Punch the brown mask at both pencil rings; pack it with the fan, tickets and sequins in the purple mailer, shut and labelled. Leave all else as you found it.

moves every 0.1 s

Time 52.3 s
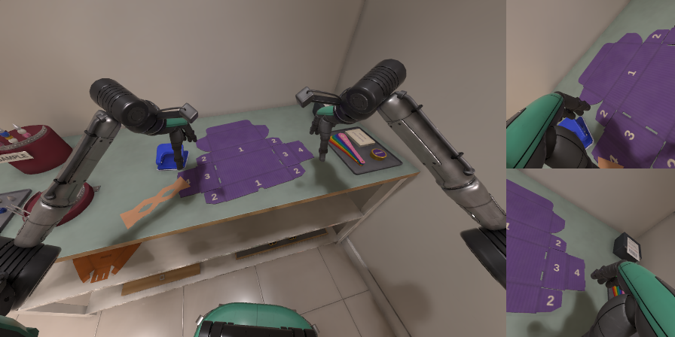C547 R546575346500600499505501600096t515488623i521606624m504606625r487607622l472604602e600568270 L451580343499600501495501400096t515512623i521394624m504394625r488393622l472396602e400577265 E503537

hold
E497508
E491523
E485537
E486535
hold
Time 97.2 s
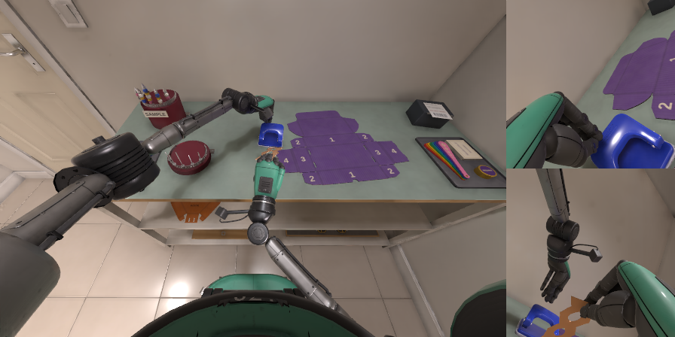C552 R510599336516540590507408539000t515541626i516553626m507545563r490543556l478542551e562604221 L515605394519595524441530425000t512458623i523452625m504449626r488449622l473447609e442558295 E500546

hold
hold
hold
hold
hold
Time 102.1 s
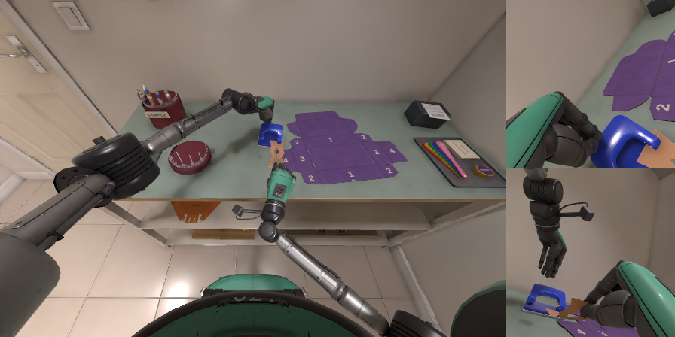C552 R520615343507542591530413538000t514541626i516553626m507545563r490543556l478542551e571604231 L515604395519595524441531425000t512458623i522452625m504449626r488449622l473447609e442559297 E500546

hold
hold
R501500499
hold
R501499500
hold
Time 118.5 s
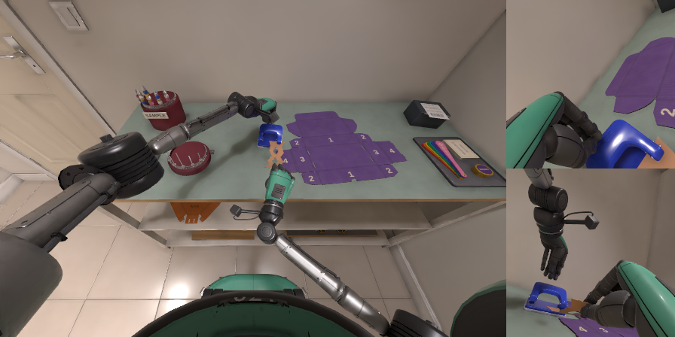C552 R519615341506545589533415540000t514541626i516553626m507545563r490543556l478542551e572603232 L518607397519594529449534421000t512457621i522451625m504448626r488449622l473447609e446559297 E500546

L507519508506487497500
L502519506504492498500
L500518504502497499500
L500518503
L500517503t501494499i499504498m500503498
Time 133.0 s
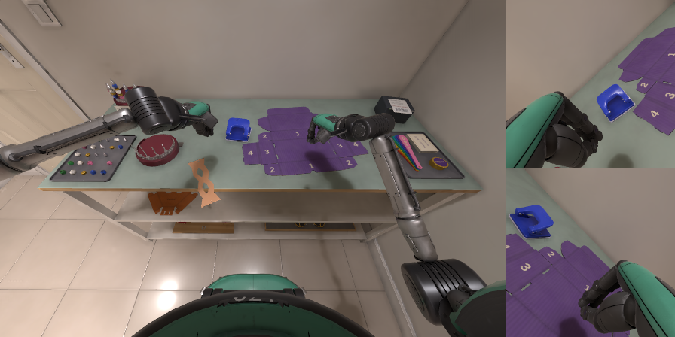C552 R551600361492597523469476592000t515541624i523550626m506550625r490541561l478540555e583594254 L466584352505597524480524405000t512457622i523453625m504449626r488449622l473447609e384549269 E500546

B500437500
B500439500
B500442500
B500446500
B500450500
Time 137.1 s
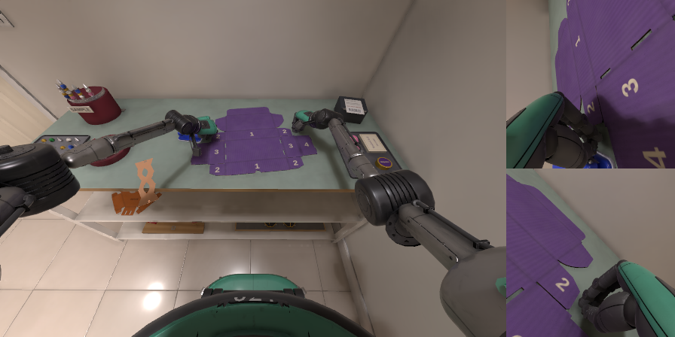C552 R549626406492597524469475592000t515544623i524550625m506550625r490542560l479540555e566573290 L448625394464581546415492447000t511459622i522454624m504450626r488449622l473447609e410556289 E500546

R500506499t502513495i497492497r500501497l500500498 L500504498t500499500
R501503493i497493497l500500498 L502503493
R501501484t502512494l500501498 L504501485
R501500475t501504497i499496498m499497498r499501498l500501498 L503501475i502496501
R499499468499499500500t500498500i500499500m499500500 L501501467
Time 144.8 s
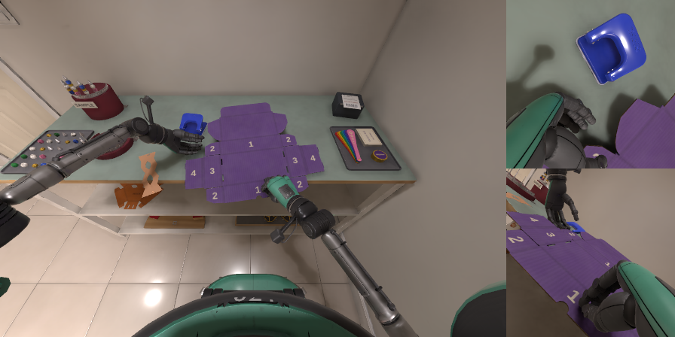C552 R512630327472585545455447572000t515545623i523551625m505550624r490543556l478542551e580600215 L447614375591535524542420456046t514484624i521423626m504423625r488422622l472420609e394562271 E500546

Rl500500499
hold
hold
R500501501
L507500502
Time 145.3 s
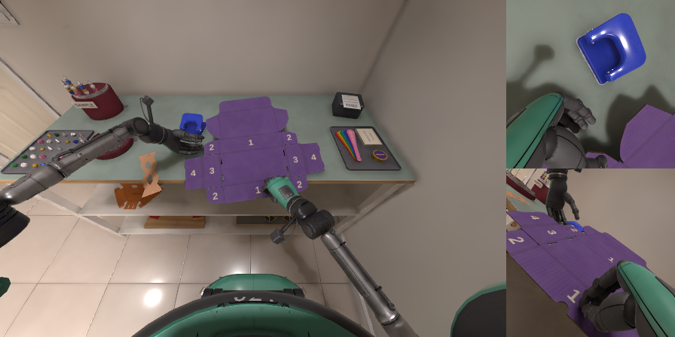C552 R512631327472585545455447572000t515545623i523551625m505549624r490543556l478542551e579600215 L447614375591535524542421456046t514484624i521423626m504423625r488422622l472420609e394562271 E500546

Rt501509496i498493497m500494497r499501499l500501499 L518500503499499500500
Rt500500499i500498499m501499500r499501498 L527500504
Rt500499500r500499500l501500501 L529500505
Rm500500501r500498503l501499503 L529500505
Rr500498504l501498504 L529500504
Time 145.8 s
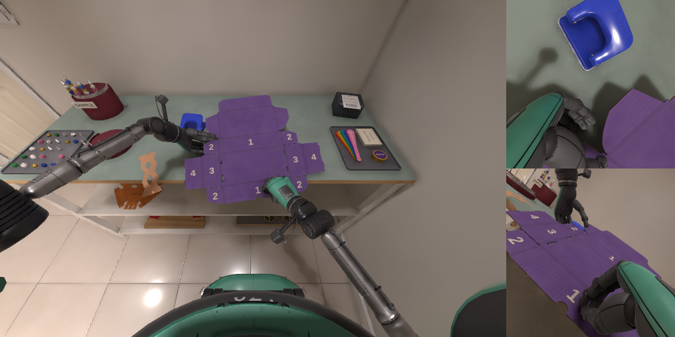C552 R512631327472585545455447572000t515542623i524550625m506549625r490542556l478542551e579600215 L459614378590535524542420457046t514484624i521423626m504423625r488422622l472420609e398564275 E500546

Rt500501499r500499503 L522500503
Rr500500502l501499502 L511500501
Rr500500501
hold
hold
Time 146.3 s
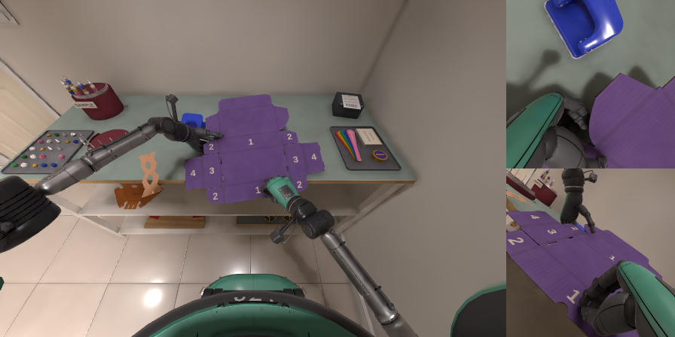C552 R512631327472585545455447572000t515542623i524550625m505549625r490542560l479540554e579600215 L465614378590535525542420457046t514484624i521423626m504423625r488422622l472420609e401564277 E500546

hold
hold
R500500500500499500500e512497507
R499500500e524494515
Re528492518
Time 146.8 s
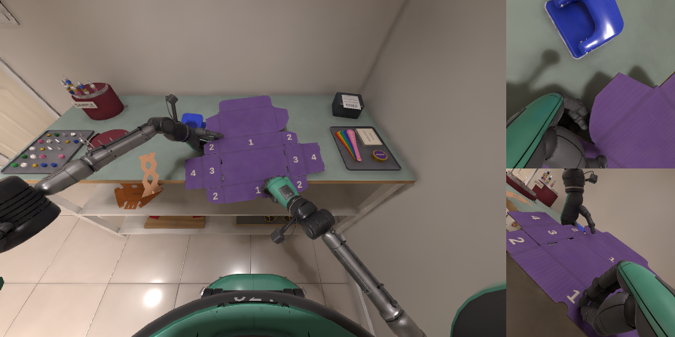C552 R512631327472585545454447571000t515542623i524550625m505549625r490542560l479540554e584599218 L465614378590535525542420457046t514484624i521423626m504423625r488422622l472420609e401564277 E500546

R499501500499500501500e526491519
R499501499e524490519
R498501499500499501500i499498500e523489520
Rt500502500e522488521
Re520487522
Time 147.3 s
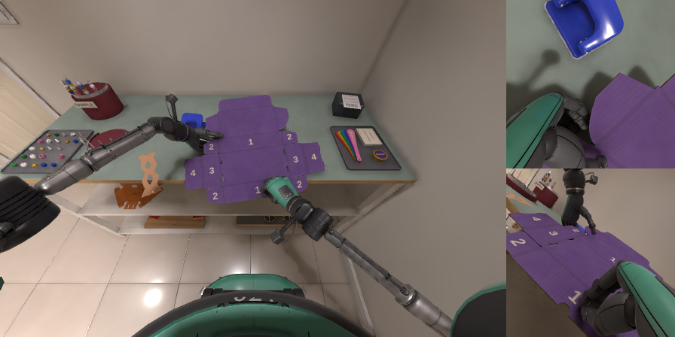C552 R512631327472585545455447571000t515541623i524550626m505549625r490542560l479540554e596593228 L465614378590535525543420457046t514484624i521423626m504423625r488422622l472420609e401564277 E500546

R499501499e519486523
Re518485524
Re517483525
R500496500e515483524
R500484501e513485519
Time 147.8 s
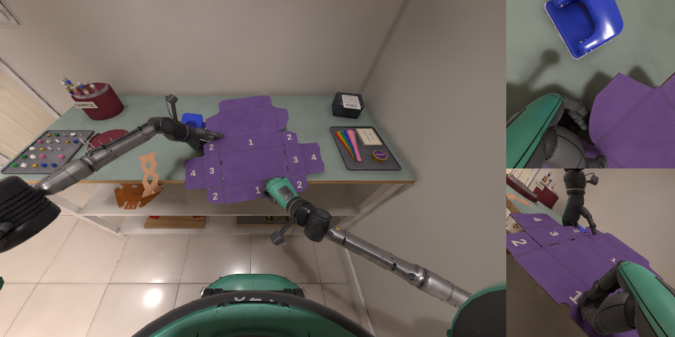C552 R512630327472584546455446571000t515542623i524550626m505549625r490542560l479540554e606585240 L465614378590535525543420457046t514484624i521423626m504423625r488422622l472420609e401564277 E500546

R497474503501503500500m500500499 L500500500
R490476508505509499500m500499499
R485484513509515498500
R483493516511518497500 Li500500499
R482498517511519497500e451531495
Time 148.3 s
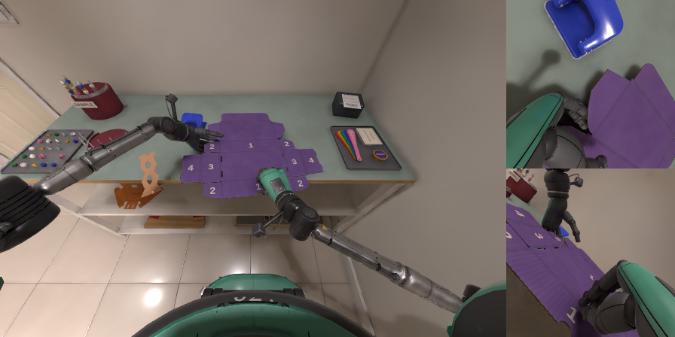C552 R508621332484579559467440573000t515542623i524550626m505550625r490542560l479540554e596592240 L465614378590535525543420457046t514484624i521422626m504423625r488422622l472420609e401564277 E500546

R481500517512519497500e448527498
R481500517512519497500e447522501
R482501517512519497500 Li500501500
R483501515510517497500t501503500
R489507508506509498500
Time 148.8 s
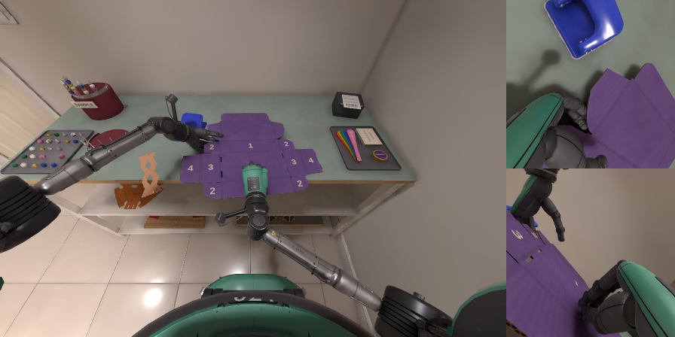C552 R499621342510566574487427567000t515542624i524550626m505550625r490542560l479540554e570603241 L465614378590535525543420457047t514484624i521422625m504423625r488422622l472420609e401564277 E500546

R497513502
R501516500m501498499
R501516500500500500500t500502499r500500501
R500517500m500498499l500500501 Li500501501
R500518500t502514493i497489495m498490495
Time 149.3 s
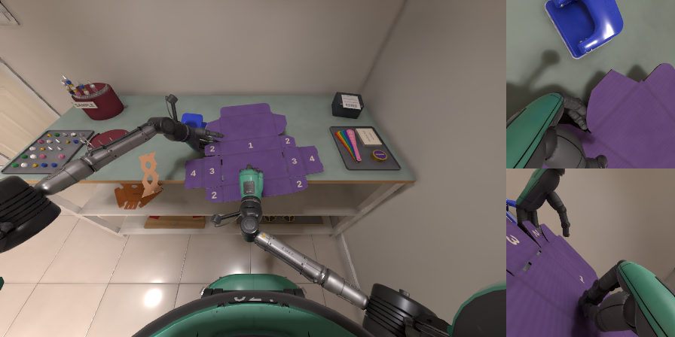C552 R498626343513563576488425565000t514547622i524552626m507553626r490542561l479540555e566603243 L465614379590535525542420457047t514484624i521421625m504423625r488422622l472420609e401565277 E500546

R500516501t505525485i495481491m497482490r500500499l500500499
Rt505519489i494480491m499481490r500500498l500501498 Li500505500
Rt503514493i495482493m500485493 Li500506499
Rt502509496i496485494m498487494
Rt500505499i495489496m499490496l501500500 L501497499502501500500i500506499l501501501
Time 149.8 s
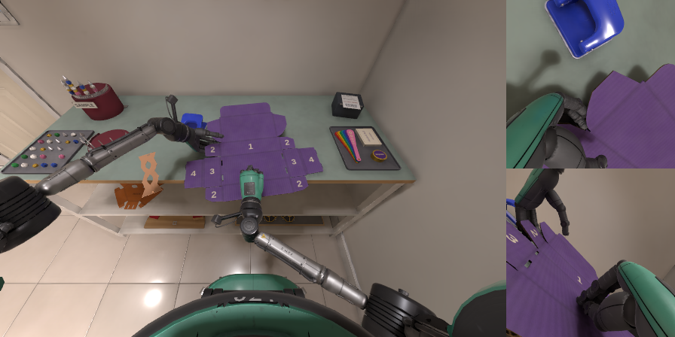C552 R498627343513562577489424564000t516550621i527550626m505549625r490542559l478541553e566603243 L465614378590535525542420457048t514484624i521420626m504422625r488422622l472420609e401565277 E500546

R499516500t500499501i495493498m501495498r500500501l501499501 L502493492510506502500i500507499
R500518500t501497501m502495498r500499502l501499502 L504489484518510505500e481495484
Rr500499503l500499502 L506489482521511506500i500508499
Rl500500502 L506491483521512505500
L506493484520512505500i499508499m500503499
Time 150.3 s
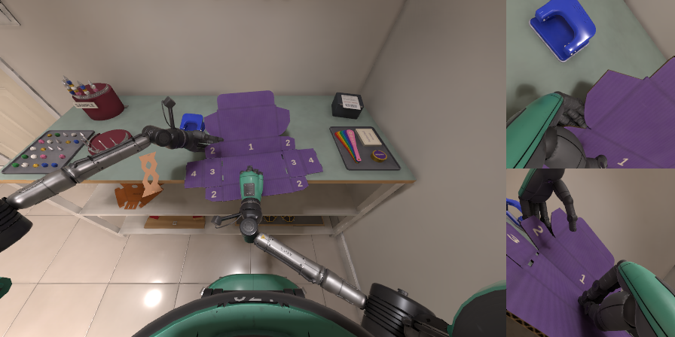C552 R498628343513562577489423563000t516550621i525552626m506551626r490541562l478540556e566603243 L466610372591536521539440430048t514484624i521421625m504421626r488421622l473420610e393563270 E500546

Rr500500501 L506494484521512505500r500502500l500500499
L505495483521512504500i499507500m500503500l499499499
L503496483520512504500i500506500m500503500l499500499
L502498484519511503500m500503500
L501500486517510503500
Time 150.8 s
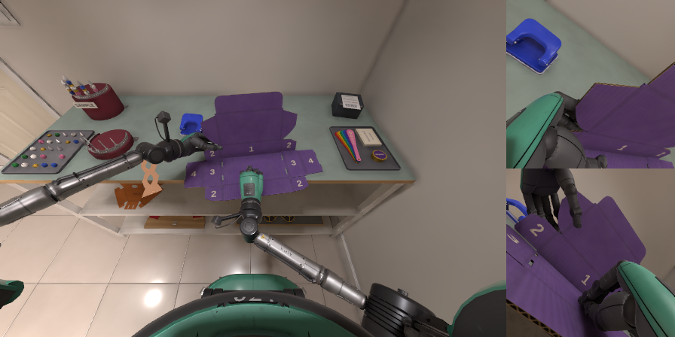C552 R498628343513562577489424564000t516550620i525552626m506551626r490541563l478540556e566603243 L468607364591537516528470409045t514484624i520425625m504422625r488421622l472420609e388563263 E500546

L500502486516508503500i501502500r500503499
L500503484516508504500
L500504482515508505500i500501500
L500505482513507505500
L500506482511506505500i500500499r500503500
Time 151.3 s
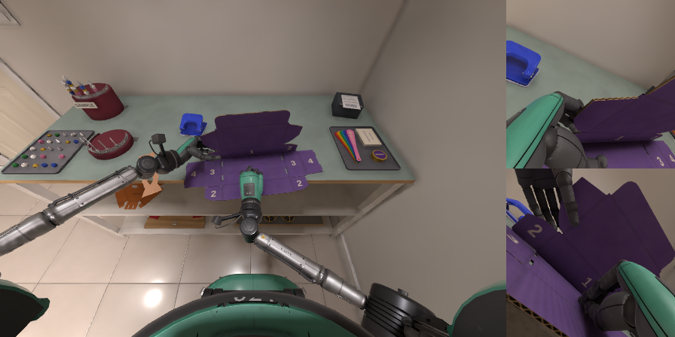C552 R498628343513563577489424564000t516551620i525552626m506551626r490541563l478540556e566603243 L468608354590541513513502401044t514484624i521426625m504423625r487421621l472420609e388572252 E500546

L500508482510505505500i500499499r500504500
L500510483510505506500i500499500l501500501
L500513483509506506500i500498500m500503499r500506499
L500515484508506506500r500507499
R500513501 L500516484508505505500i500498500r500507499
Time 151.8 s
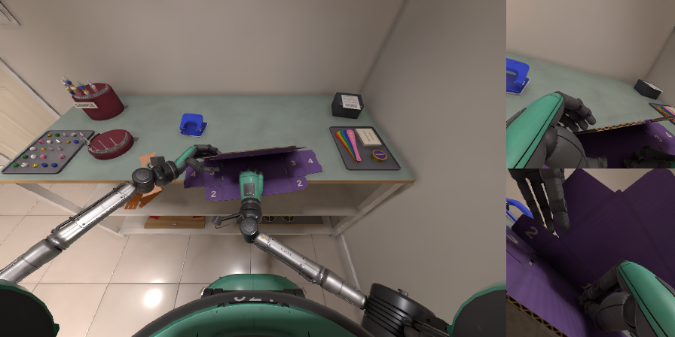C552 R498628343513563577489424564000t516551620i525552626m506551626r490541563l478540556e566603243 L468612346587548512502521402045t514484624i521424625m504424625r487421622l473418609e392581241 E500546

R500511501 L500513489505503504500m500499500r500506499l500503500
R500510501 L500509494501502502500r500506499
Lm500499500r499508499
R500510501 Lr499509499l499505500
L500507497498500500500r499510499l499506501
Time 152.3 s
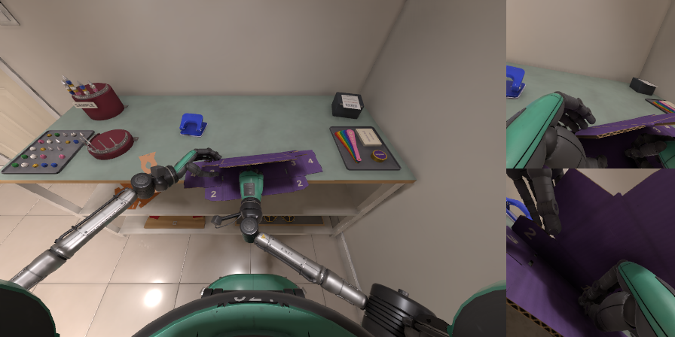C552 R498628343513563576489424564000t516550621i525551626m506551626r490541563l478540556e566603243 L468614343585550513498528404046t514484624i521423625m504423625r488419622l473417609e394583238 E500546

hold
Lr499511499l499506501
Ll499507500
Lr499511499
Lr499512498
Ll499506500
R500510501
Ll500506501
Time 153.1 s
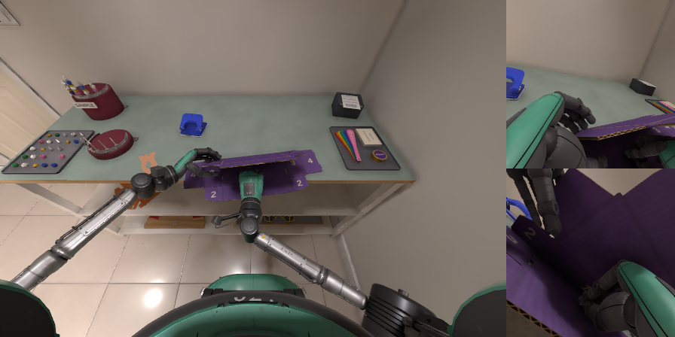C552 R498628343513563576489424565000t516550621i525551626m506551626r490541563l478540556e566603243 L468614344585550513498529404046t514484624i521423625m504423625r487421622l472420609e395584238 E500546

L501502504492498497500r500511498
L501493515485494493500
L499489524480491490500r500510498
L497489530479489489500r500505499e484466537
L495494530478489490500r500501500l500496500e487462539
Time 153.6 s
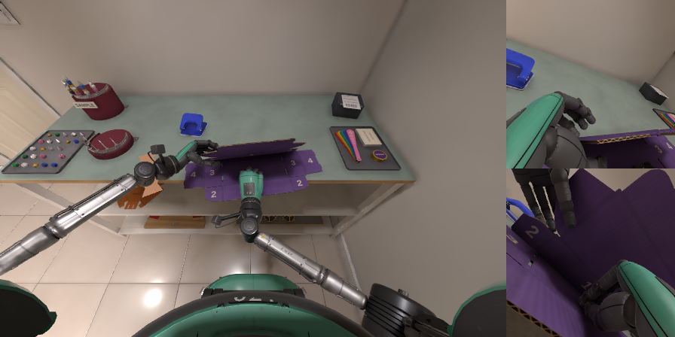C552 R498628343513563576489424565000t516550621i525551626m506550626r490541563l478540556e566603243 L468609350589543512509510401046t514484624i521423625m504423625r487431620l473425610e389574249 E500546

L492497527477489492500r500498501l500495499e489457538
L489500525476488493500r500496501e493459533
L484502523474486494500r501495501e497469525
R500507501 L477504520474486495500r501495501l500499500e499481514
R501493502496499501500 L463503507485491499500r500496501
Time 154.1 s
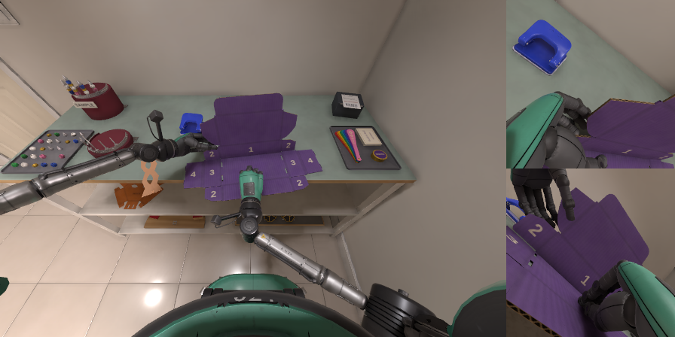C552 R498628343513563576489425565000t516549621i525551626m506550626r490541563l478540556e566603242 L461608364592536517531462413046t515484624i521423625m504423625r488426621l473421609e386557264 E500546

R501479505493497502500 L455501491500499503500r500497500
R502474510488493506500i498497498m500498498e513496506 L468500475514508509500
R503480512482489510500t500502500m500498498e518493513 L489499466523513514500
R503489513481489511500t500503499i498496498m500497497e518492517 L501499466524513515500r500499500
R502495513483490510500t501504499i498495498r500500499 L506500470521511513500
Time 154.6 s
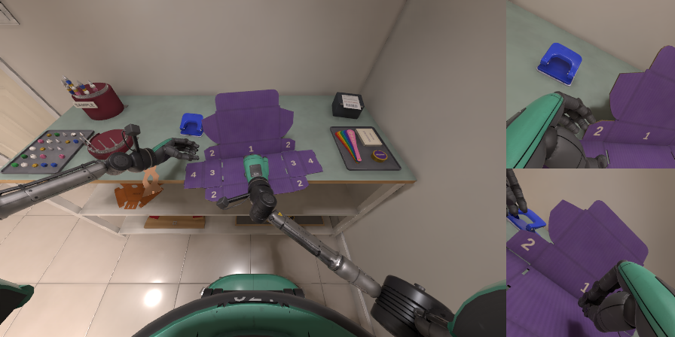C552 R498620346497579561487439578000t515547622i524550626m506549625r490541563l478540556e573601246 L449609354587547516526484405046t515484624i521423625m504423625r488423621l473420609e379555249 E500546

R501498513484490509500t501505498i498494497m499495497 L507501473520511512500
R501498512484490509500t501506498l501500499 L506500473520511512500
R501498511484491509500r500501499 L506500473519510512500
R502499511483490510500t500497501i500499500m500500499r500500497l500501498 L507500472520511512500
R501500514480489511500t500496501m500501500r500500497 L507500467524513514500e516534454
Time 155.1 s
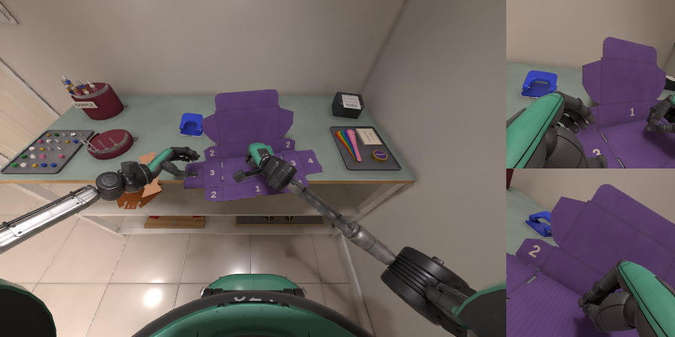C552 R498619351475591534481461590000t515548622i524550625m506549625r490541561l479540555e581595258 L451609339578560519506523403046t515484624i521423625m504423625r488422621l473420609e380564232 E500546

R501501517478488512500t499496501i500499500r500501499l500500499 L504501469522512514500e519531455
R501501517477487512500i500499499r500501500 L501501482513507508500e513519474
R502502515481489511500t499495500m499500500
R501507509489494507500r500500501 L501501500
R500511502l500500501
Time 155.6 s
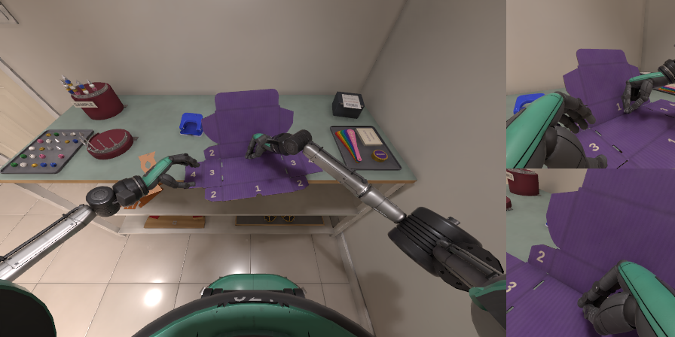C552 R497619358453588494467489594000t515545621i525549625m505549625r490542560l479540554e584584273 L453609329571566524489545411046t515484624i521423625m504423625r488422621l473420609e385571220 E500546

R500513498i500502501m500501501
R500512498i501502501
R500513500m500502501
R500514500
R500515499t499497501
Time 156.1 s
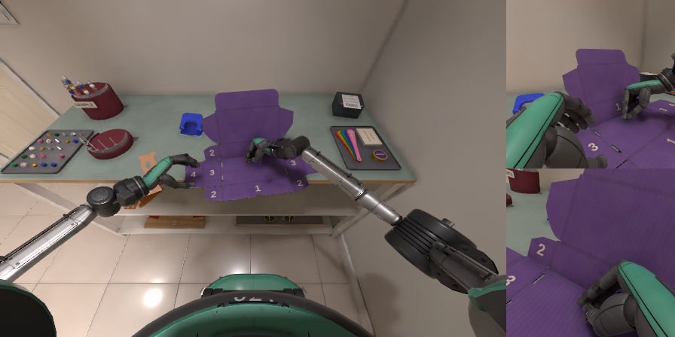C552 R497624358452588494467488593000t515545621i526551626m505548624r490542561l478540555e583585272 L453609330571566524489545411046t515484624i521423625m504423625r488422621l473420609e385572221 E500546

R501517498t499497501
R502517498
hold
Ri499499500m499505504
Rt499497500
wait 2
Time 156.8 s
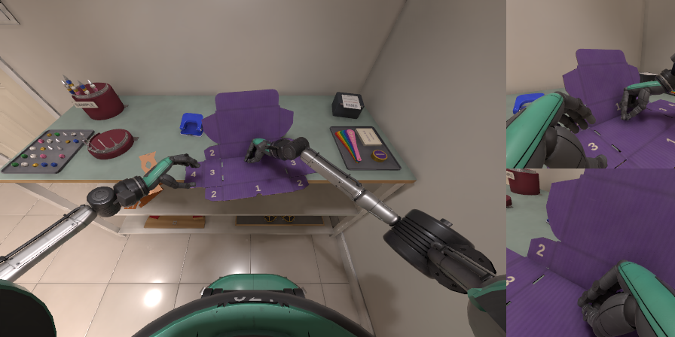C552 R497625359452587495467487593000t516543621i525550626m504546622r490542561l478540555e582585273 L453609330572566524489545412046t515484624i521423625m504423625r488422621l473420609e385572221 E500546

L500501503
hold
Rm499506505 L501501503
hold
Rt499497501
Ri500499500
Lt500502501i500497501m500499501
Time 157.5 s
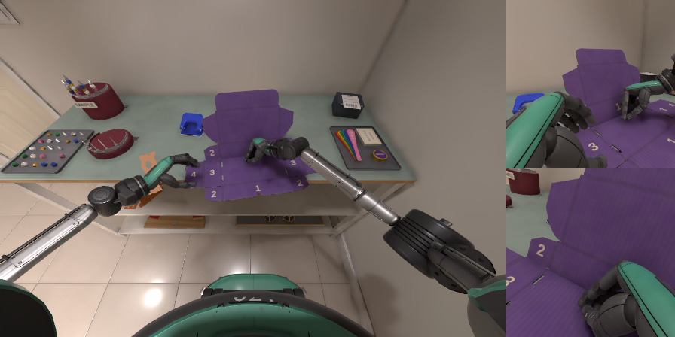C552 R497625359452587495467487593000t515542620i525550626m504546622r490542561l478540555e582585273 L453609330572566524489545412046t515484624i521423625m504423625r488422621l473420609e385572222 E500546

Rt500498501 Lt500510501i501489502m500493501r500511496l500504500
Lt500519501i502479501m501483502r501526483l503523494
Lt501524499i502478499m502476500r502536459l506538477
Lt501519498m502479499r502524454l505534456
Li501492498r501508468l503517461
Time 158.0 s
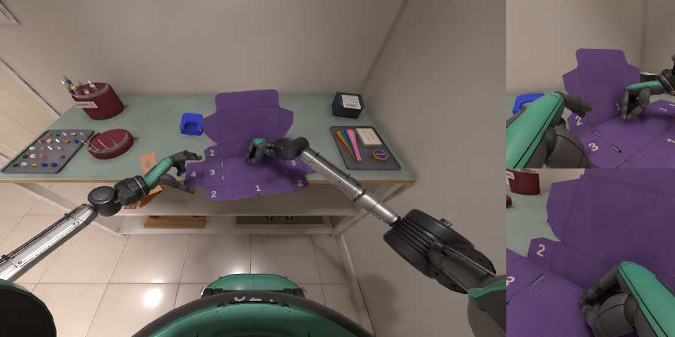C552 R497625359452587495467487593000t516542621i525550626m504546622r490542561l478540555e582585273 L453609330572566524489545412096t515510624i523397625m506396626r490460575l478462574e385572222 E500546

Ri499499500 Lt500504499r501501488l500502477
Lr500500498l500499492
Ri499498499 Lr500500498l500499497
L502501501501500501500t500493502i500503501m500502500r500500496
L513504495506503504500t500488502i500508501m500507500r500500497
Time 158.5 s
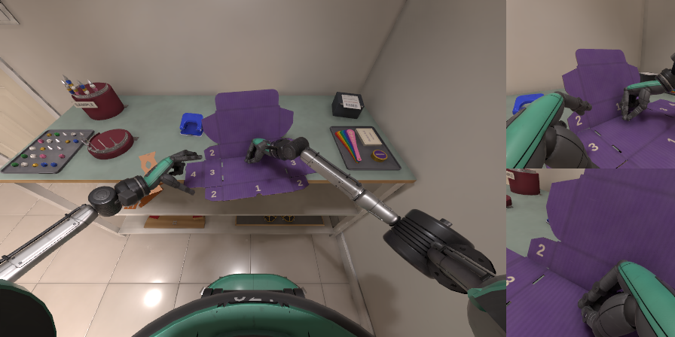C552 R497625359452587495467487593000t515541621i524548625m504546622r490542561l478540555e582585273 L454610330571566525488547412096t515509624i524397625m506395625r490460567l478461560e385572222 E500546

Rt500499500 L526508487512506507500i500512501m500512500
Ri500501500 L534511483515508509500t500489500m500512500
L535512483515508510500t500492499i500504498m500511500
Rt500499500 L535512483515508510500t500499500i500505499m500505500e520518489
L535511483516508510500t500498500i500503500m500504500
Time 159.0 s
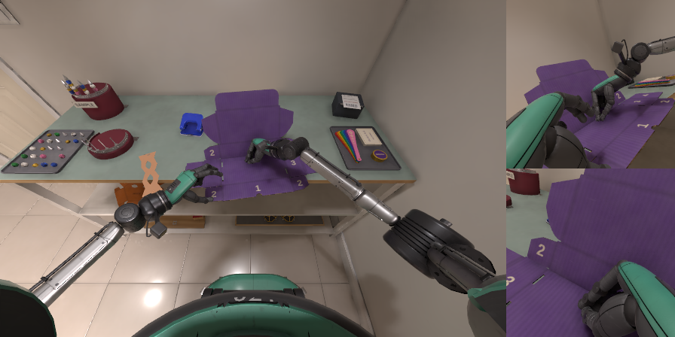C552 R497625359452587495467487593000t515540621i524547625m504546622r490542561l478540555e582585273 L471616321563570534467564431071t515496625i523411626m506411625r490460566l478461560e395583215 E500546

L535512483516508510500t500498500i500499500m500501500
L535512483515508510500t500486499i500503500m500506499r500500498l501500498
Ri501502501 L534515485514507510500t500499500i500502500m500501500r500500499l500500499
L532519489513507509500t500491500i500506500m500505500r500500499l500500499
L526527498509505506500t500506500i500500499m500498501r500500501l500500501
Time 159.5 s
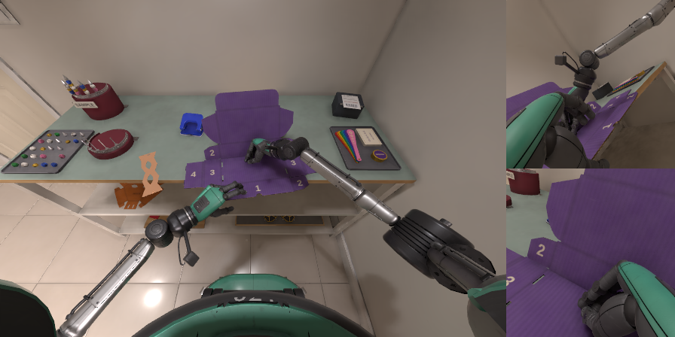C552 R497625359452587495467487593000t515540621i524549625m504546622r490542561l478540555e582585273 L488624314556570545447572455057t515488625i524415626m506416625r490460565l478461559e409592209 E500546

L519531507i500499500m500498500
Rt499500500 L512523515
L507510522500500500500i500499500e507508521
Ri499499499 L505503525
Rm500505504 L505501525
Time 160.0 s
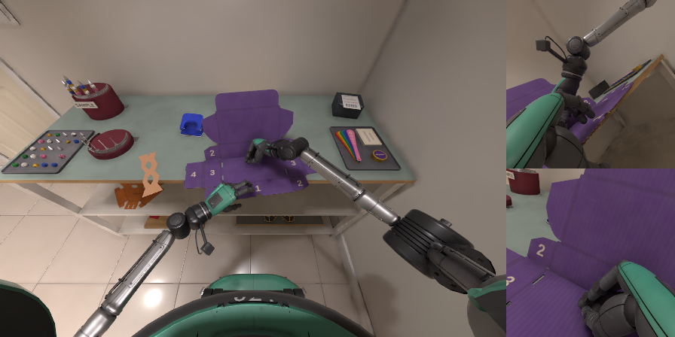C552 R497625359452587495467487593000t515540621i524548625m504546622r490542561l478540555e582585273 L493632323556569546446572457066t515494624i524413625m506413625r490460566l479461560e419599217 E500546

L504494516
L502485506
L500478501500499501500
L500474502500498500500
R503516497 L499474505500497500500t499498500
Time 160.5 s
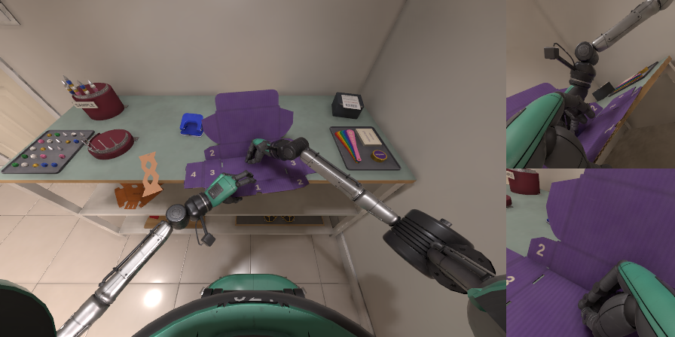C552 R497625359452587495467487593000t515539621i523547625m505546621r490542561l478540555e582585273 L494622325555569547447572455069t518497624i524413625m506413625r490460566l479461560e413597222 E500546

L499476508500497500500t497497500
L498477513500498500500t496495500e481490518
L497479517500498500500t495494500e485492520
L497482520500498501500t494493500
L498485522499498501500t494492500
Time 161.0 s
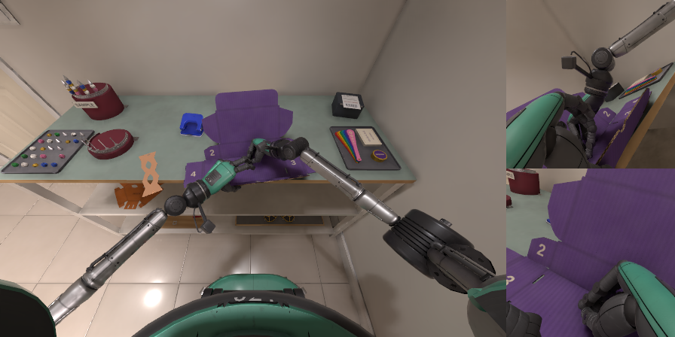C552 R497625359452587495467487593000t515539621i523547625m505546621r490542561l478540555e582585273 L493612331553570549449572453069t517497624i524413625m506413625r490460566l479461560e406593229 E500546

L497488522499497502500t494492500
L497492521499497502500
L497495522499497502500t494490500
L497498522499498502500t493489500
L497500521499498502500
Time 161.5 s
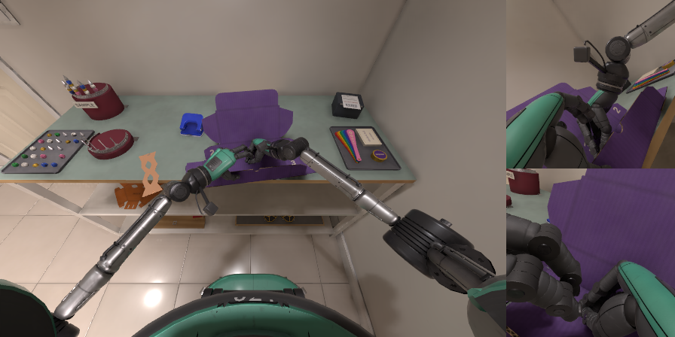C552 R497625359452587495467487593000t515539621i523547625m505547621r490542561l478540555e582585273 L492610340549572549449569448070t517497624i524413625m506413625r490460566l479461560e412597234 E500546

Rt499500500 L497502520499498502500t492488500
Rm500504505 L497506520499498502500t492488500
L498509518t492490500
Rm500504504 L498508513500499501500
Rm500504504 Lt494496500
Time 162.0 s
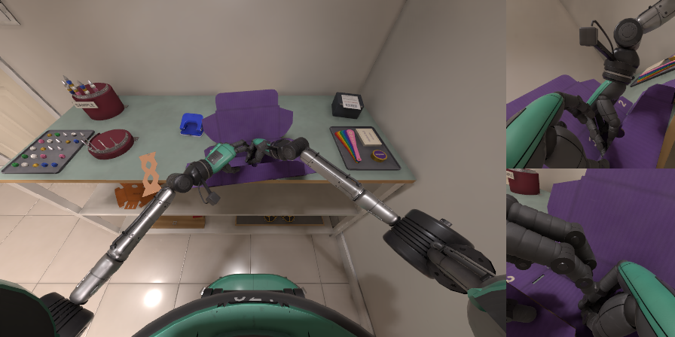C552 R497625359452587495467487593000t515539621i523547624m505546622r490542561l478540555e582585273 L490611347546574549450567445061t515489625i524413625m506413625r490460566l479461560e415598239 E500546

Lt493497499
L500503505t493499499
Lt493500499
Rm500503504
Lt493501500
Lt493502500
hold
Lt493503499
Lt492504499
Rt500501500
L499503503t495500499i500503500m500502500
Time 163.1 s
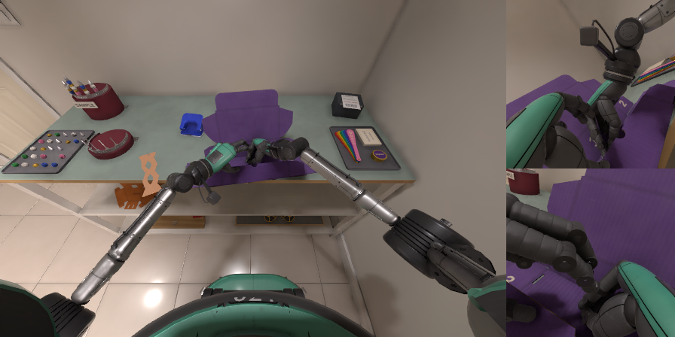C552 R497625359452587495467487593000t515538621i523547624m505546622r490542561l478540555e582585273 L490611347546574549450567445063t515490625i524413625m506413625r490460566l479461560e415598239 E500546

L500500496501501500500t498496500i500505500m500505500
L501496487502502499500t499496500i500505500
L503496480502503499500t500496500i500505500m500505500
L504499477502504498500t500496500i500505500m500505500
L504506474502504498500t500501500i500501500m500501500
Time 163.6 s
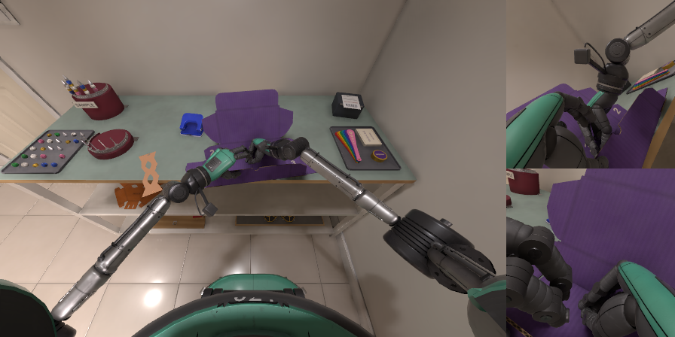C552 R497625359452587495467487593000t515538621i523547624m505546622r490542561l478540555e582585273 L492609339549572549449569449051t515486624i524420625m506420625r490460566l479461560e411596233 E500546

L501512473501503498500t500491499i500504500m500504499r500500499l500500499e479488486
L492514479497502497500t501479496i499510499m500510498r500500497l501500497e476484491
L480513488493501497500t502470492i499515497m500515496e475482495
L472512495491501497500t500507501i500498500m500498501r500500501l500500501e481485494
L469511499490500497500l500500502e488490491
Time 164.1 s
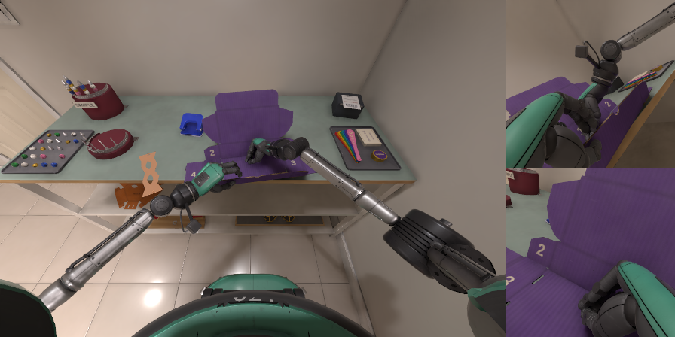C552 R497625359452587495467487593000t515538621i523547624m505546622r490542561l478540555e582585273 L483616329554573542451568445028t516471622i523428624m506428624r490460565l479461558e399588228 E500546

L468510501489500497500t499521504e492492491
L468510501489500497500t499508501e493493492
L468510501490500496500e493493493
Rm500503504 L469510500490499497500e493493495
L480506501493499498500e495495497
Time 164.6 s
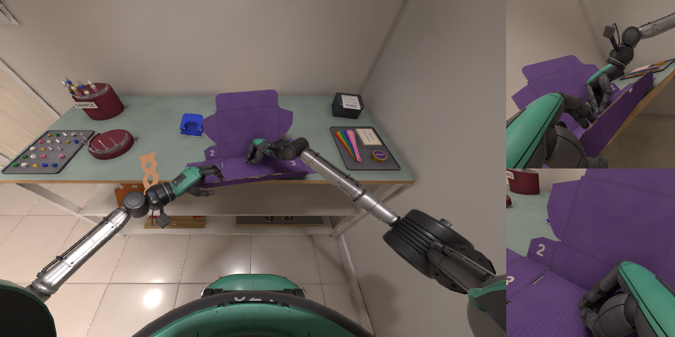C552 R497625359452587495467487593000t515538621i523547624m505546622r490542561l478540555e582585273 L467621328558576529456560433047t515484624i523423625m506422625r490460566l479461559e396585224 E500546

Rt499502500 L493503501t500499500
hold
hold
L497497514497500500500
L494493526493499500500
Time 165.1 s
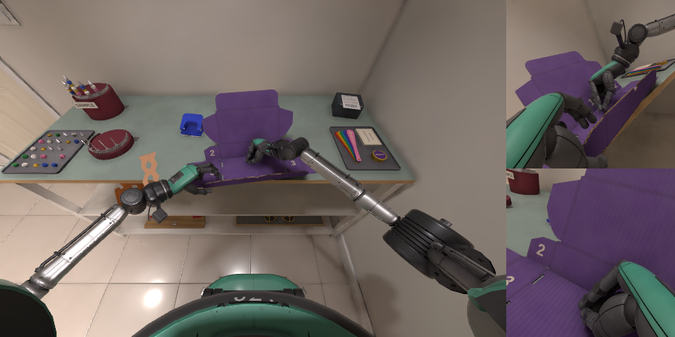C552 R497625360452587495467487593000t515538622i523547624m505546622r490542561l478540555e582585273 L465620331559576526457557431046t515484624i523423625m506422625r490460566l479461559e395584226 E500546

L496491529489497499500
L499492526485494497500
L502493524483492496500
Rm500504504 L505494522483492496500
L510496519484491496500
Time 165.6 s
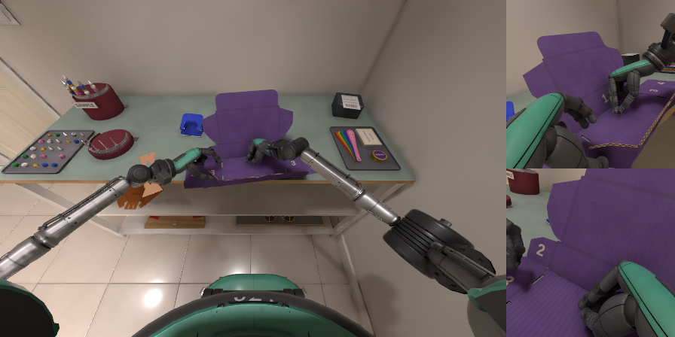C552 R497625359452587495467487593000t515538622i523547624m505546622r490542561l478540555e582585273 L466616343561578512468538413048t515486625i523423625m506422625r490460566l479461559e389577242 E500546

Rt500501499 L513497516484490496500t500497499
L516499512484490497500
L518501509485490498500t501497500
L518503504486490498500t501497500
L517504500487491498500t502497500
